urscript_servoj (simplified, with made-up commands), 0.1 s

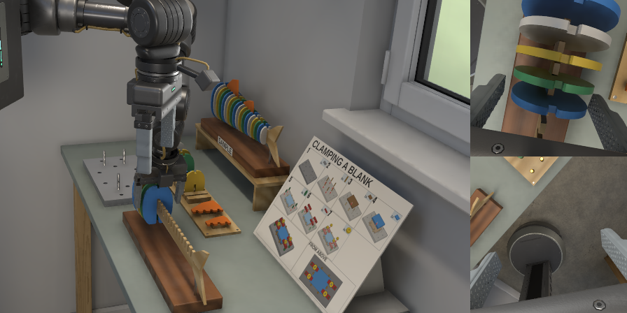R joints 129 21 -128 85 -72 38 147, 581 -252 442, 0 0 -100, 0 -100 0, 110. L joints 92 17 -126 102 -69 2 116, 443 227 120, -15 23 -96, 83 55 0, 91. Torso joints 834. Base. Camera 870 -1209 835, -16 92 -37, 98 19 7
right: servoj([2.2471, 0.3707, -2.2374, 1.4775, -1.2526, 0.6556, 2.5701])
right: rq_move(0)
left: servoj([1.6017, 0.2933, -2.2066, 1.7718, -1.1985, 0.0338, 2.0314])
left: rq_move(43)
set_torso([0.834])
set_base([0.000, 0.000, 0.0000])

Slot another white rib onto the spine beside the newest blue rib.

right: servoj([2.2476, 0.3710, -2.2368, 1.4788, -1.2526, 0.6551, 2.5711])
left: servoj([1.6885, 0.3266, -2.1640, 1.8596, -1.2515, 0.0900, 2.0660])
